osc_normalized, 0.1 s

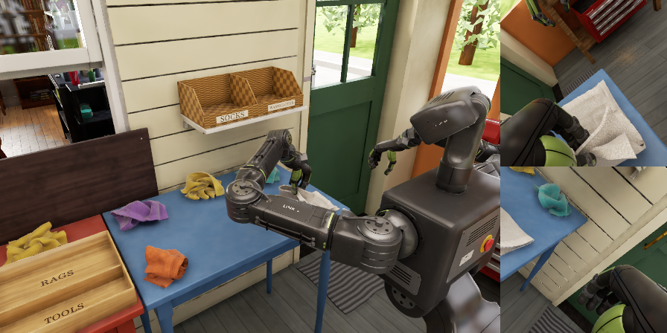R 393 -277 925, 7 3 -100, 98 18 7, 40, tips 15 19 124, 21 74 125, 4 74 125, -12 75 121, -28 76 109. L 474 56 904, 1 15 -99, -1 99 15, 1, tips 15 -39 124, 21 -55 125, 4 -55 126, -12 -49 122, -28 -51 109. Base. Camera -293 742 1536, 75 -48 -46, -55 -84 -2

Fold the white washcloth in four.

[0.000, 0.000, 0.000, 0.000, 0.000, 0.000, 0.17, 0.000, 0.000, 0.000, 0.000, 0.000, 0.000, 0.000, 0.000, 0.000, 0.000, 0.000, 0.000, 0.000, 0.000, 0.000, 0.002, -0.056, 0.007, 0.028, -0.001, 0.000, 1.00, 0.000, 0.000, 0.000, 0.000, 0.000, 0.000, 0.000, 0.000, 0.000, 0.000, 0.000, 0.000, 0.000, 0.000, 0.000, 0.000, 0.000, 0.000]
